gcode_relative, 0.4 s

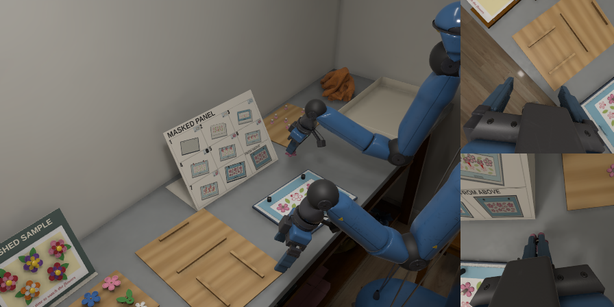R 527 -354 78, 35 -21 -91, -50 -86 0, 8. L 547 263 182, 42 2 -91, 5 -100 0, 94. Base. Camera 536 1093 1107, 13 -80 -59, -99 -12 -4

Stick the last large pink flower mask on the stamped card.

T1 G91 G1 X-12.6 Y93.2 Z-3.6 A-0.4 B-0.4 C-13.2 S0.0
